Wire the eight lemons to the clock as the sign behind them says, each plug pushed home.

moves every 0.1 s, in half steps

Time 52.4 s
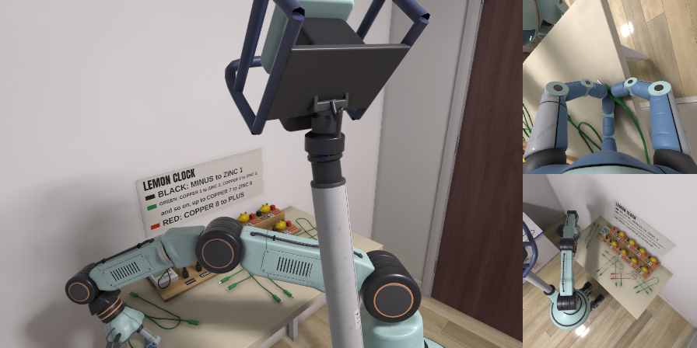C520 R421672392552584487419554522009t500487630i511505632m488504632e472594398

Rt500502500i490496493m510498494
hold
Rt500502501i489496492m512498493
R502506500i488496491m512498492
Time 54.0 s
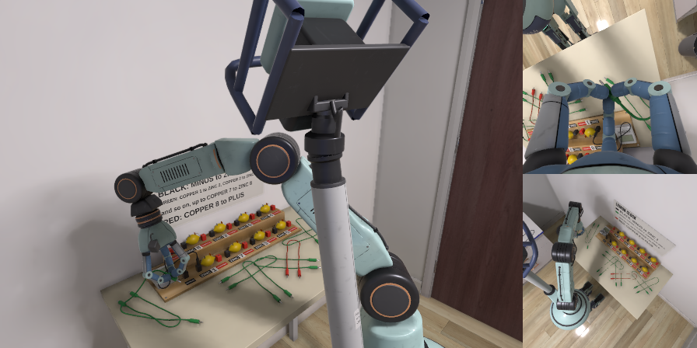C520 R438621410524595482405527516007t500489629i511505632m488505632e504547408

R545378543503496540500
R543376537505494542500i485497489
R536372532507492545500t500499502m514497489
R529372525509492547500
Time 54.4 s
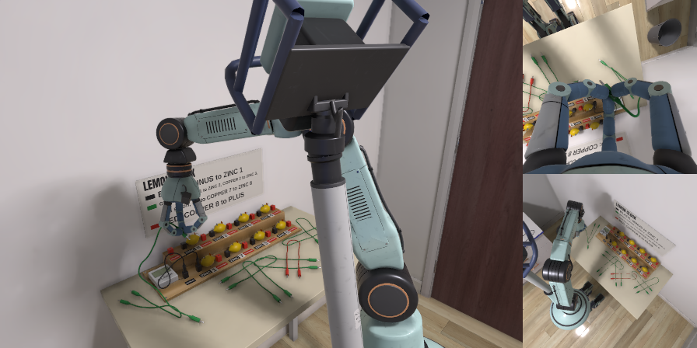C520 R446594418492599486401494512007t500489630i511505632m488505632e531532406

R526370519513492547500i485497488
R522370514515492547500
R520368514515492547500t500499502i484497488
R519370512515492543500m515497489
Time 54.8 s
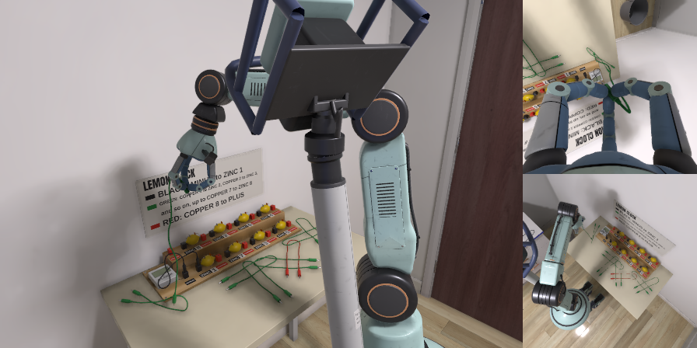C520 R449569421463593493407463505008t500488631i511505632m488505632e555526401

R518370512515494539500
R518372512514496535500
R516374512509498523500
R514378513503500510500
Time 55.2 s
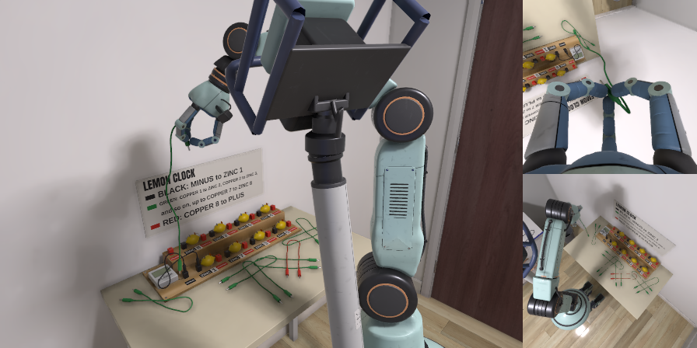C520 R453540424441581500419441497009t500488631i511505632m488505632e564525398

R510394513
R507408511500500500500
R507426507i484498488
R505444506
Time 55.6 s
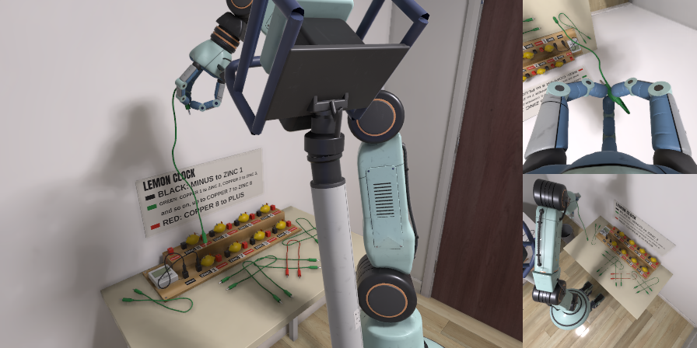C520 R455519426440580500420441497009t500488631i511505632m488505632e553526401

R502468504
hold
hold
hold
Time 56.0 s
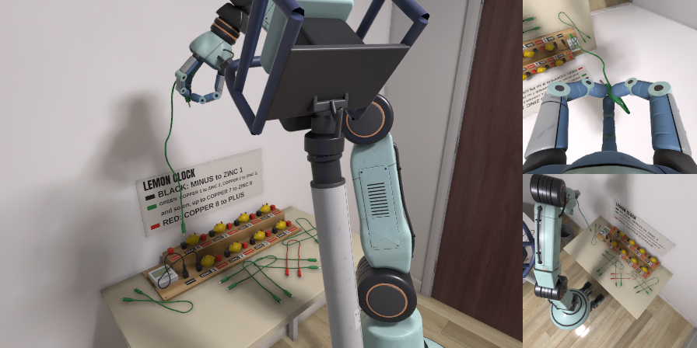C520 R456515427441580500420441497009t500488631i511505632m488505632e549527403

R498500500
hold
Rt500500501
hold
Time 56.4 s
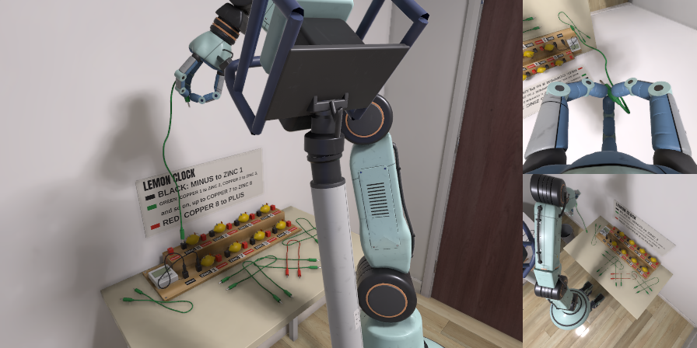C520 R455515427441580500420441497009t500488631i511505632m488505632e549527403

hold
hold
hold
Rm515498489
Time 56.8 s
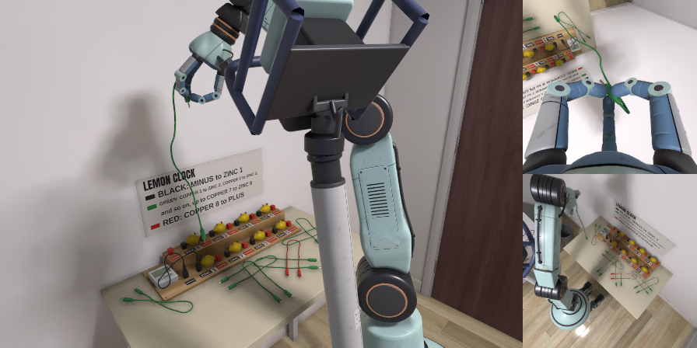C520 R455515427441580500420441497009t500488632i511505632m488505632e549527403

hold
hold
hold
hold
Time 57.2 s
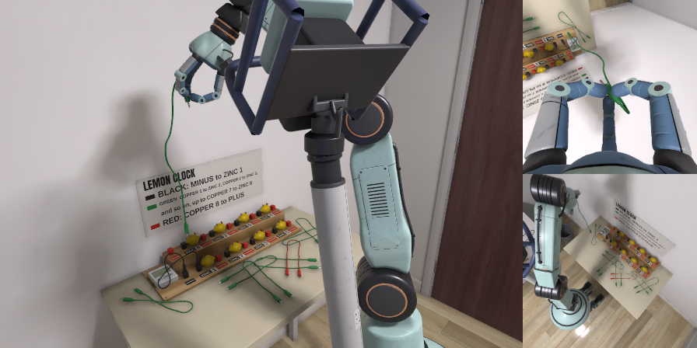C520 R455515427441580500420441497009t500488631i511505632m488505632e549527403

hold
hold
hold
Rm516498488
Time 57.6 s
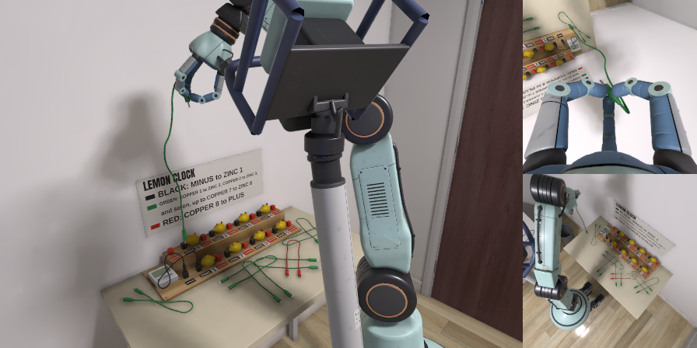C520 R455515427441580500420441497009t500488631i511505632m488505632e549527403

hold
hold
hold
hold
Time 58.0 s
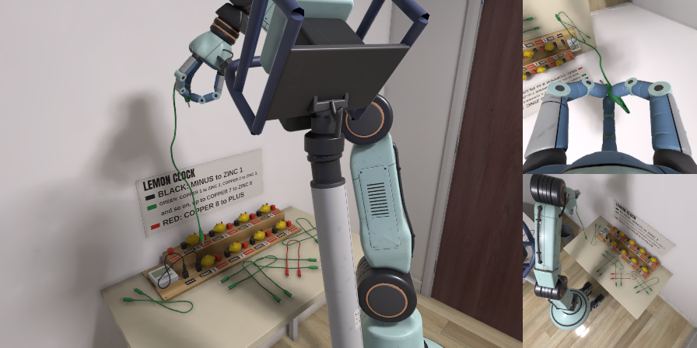C520 R455515427441580500420441497009t500488631i511505632m488505632e549527403

hold
hold
hold
hold
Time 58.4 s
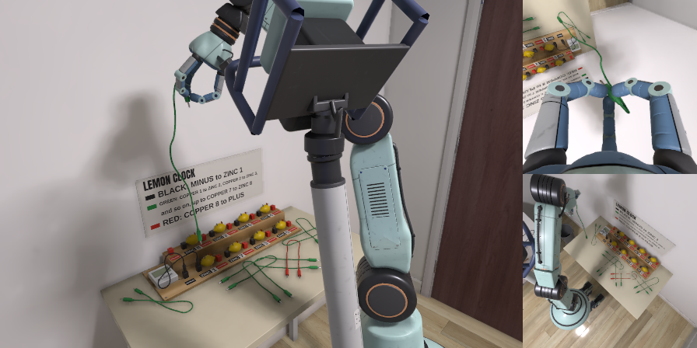C520 R455515427441580500420441497009t500488631i511505632m488505632e549527403

hold
hold
hold
hold
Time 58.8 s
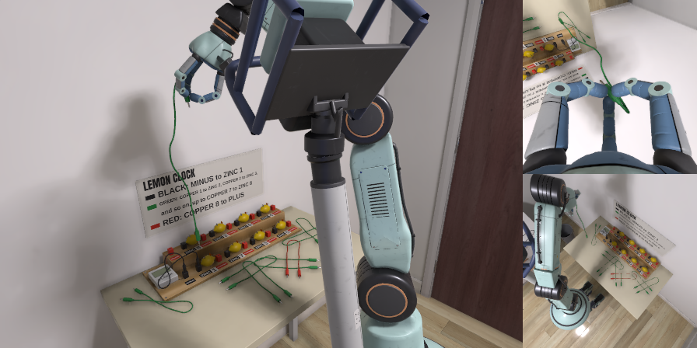C520 R455515427441580500420441497009t500488631i511505632m488505632e549527403

hold
Rt500499501
hold
hold
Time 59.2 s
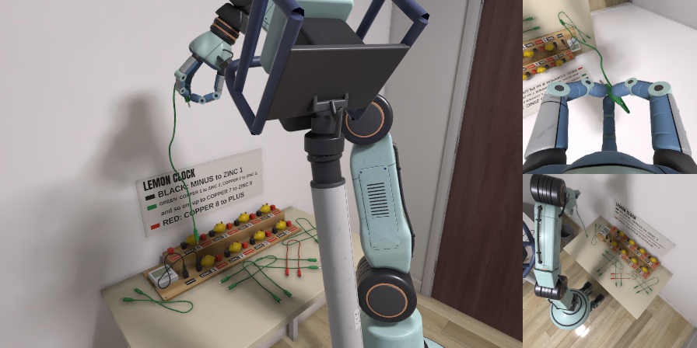C520 R455515427441580500420441497009t500487632i511505632m488505632e549527403

hold
hold
hold
hold
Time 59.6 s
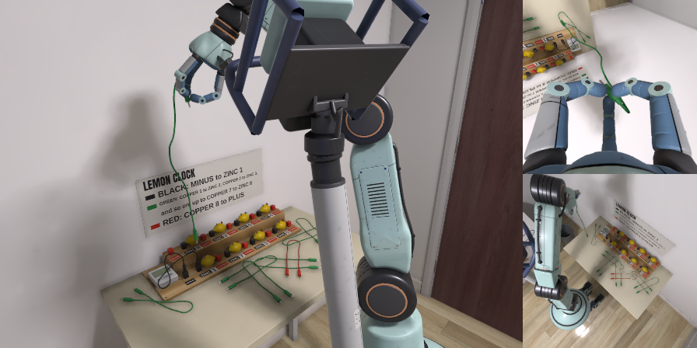C520 R455515427441580500420441497009t500487632i511505632m488505632e549527403

hold
hold
hold
hold
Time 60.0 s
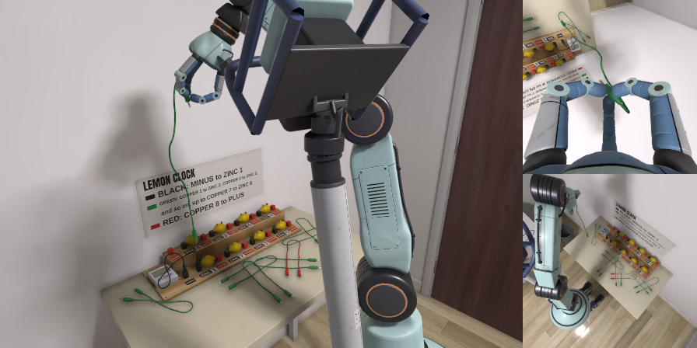C520 R455515427441580500420441497009t500487632i511505632m488505632e549527403

hold
hold
hold
R510514497500506500500
R520532496500512500500
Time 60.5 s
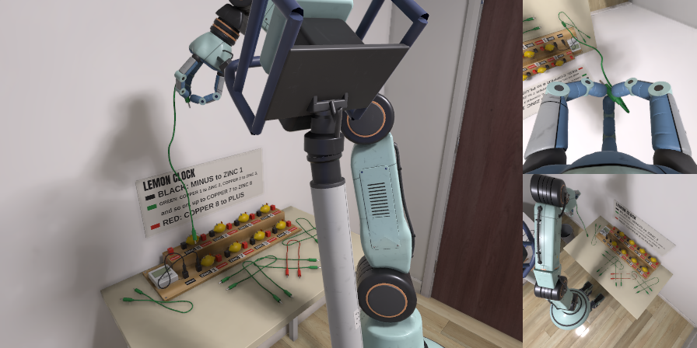C520 R455516427441580501420441498009t500486632i511505632m488505632e551526402

R527548493500514500500
R525564493500512500500m515498489
R523584493500512500500
R524598495500514500500
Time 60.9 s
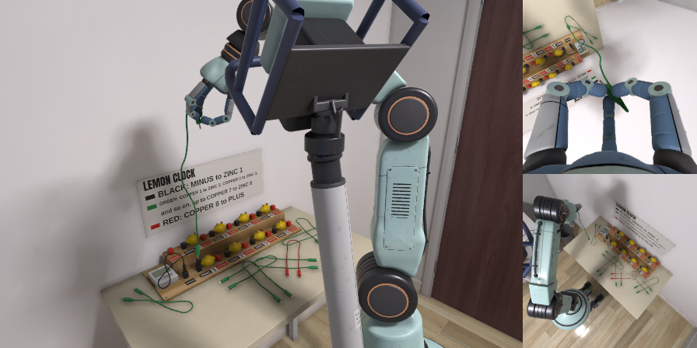C520 R461531425441580507420440506010t500486632i511505632m488505632e568525398

R525604493500514500500t500501500
R525606493500512500500
R523606493500512498500
R523606493500514498500
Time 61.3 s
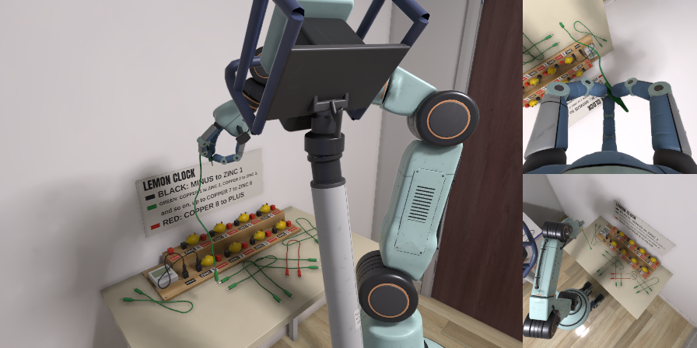C520 R466551424441580512421440513009t500487632i511505632m488505632e583527394

R523606493500514498500
R522606499498512498500
R510602521493508493500
R497600547486504485500
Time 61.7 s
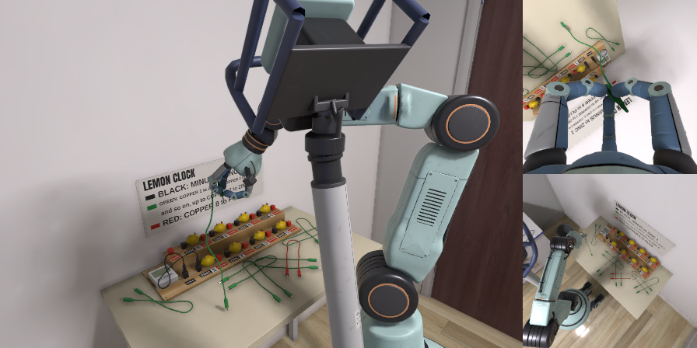C520 R471576425444582516422442522009t500487632i511505632m488505632e588528391

R489602562481502488500
R488600568477500497500
R489592578479500507500
R486584586484502516500
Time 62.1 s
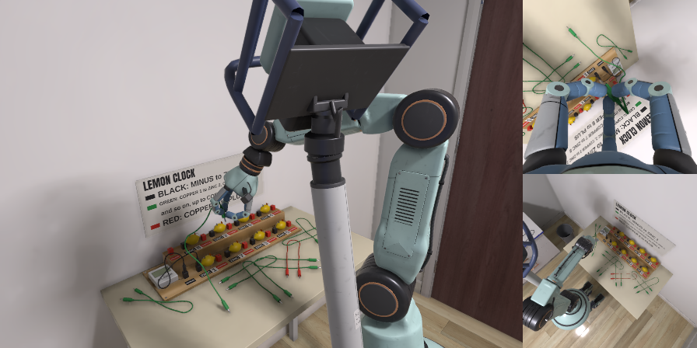C520 R468598439447585503420449531009t500487632i511505632m488505632e570525388

R483570595493504525500
R479556599502508532500
R478548603510510533500
R476544603518512530500
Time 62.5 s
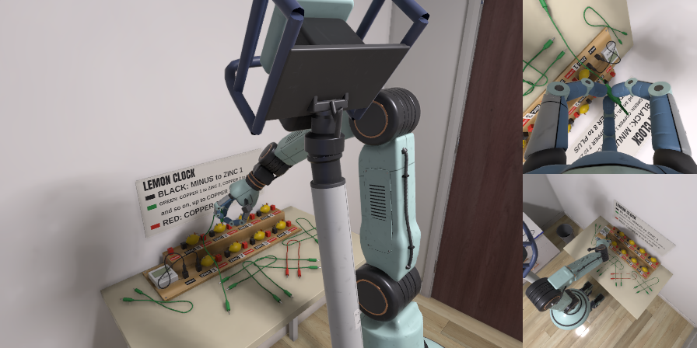C520 R463611460431572504434434536009t500487632i511505632m488505632e554525398

R476544601523514524500
R473550600526516517500
R474568586525514509500
R473586565522512499500
